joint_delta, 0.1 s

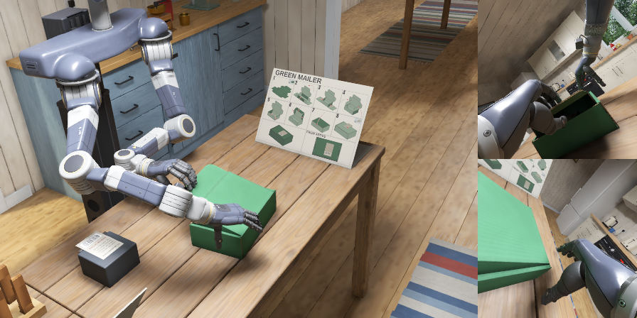R joints 51 69 -74 46 111 -62 -70, 634 -328 99, 15 18 -97, 63 74 23, 96, tips 15 -10 124, 21 103 125, 4 104 126, -13 105 122, -28 102 104. L joints -46 37 -52 67 -61 -90 89, 422 -226 131, 78 -3 -62, -62 2 -78, 28, tips 15 -26 124, 21 -69 125, 4 -68 125, -13 -68 121, -28 -70 109. Torso joints 536. Base. Camera 1124 -1273 959, -38 77 -50, 91 41 -6

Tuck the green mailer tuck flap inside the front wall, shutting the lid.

R498500497508495502506500t500500500i500500500m500500500r500500500l500501500 L484508513487525500499499t500500500i500501500m500501500r500499500l500499500 B500500500
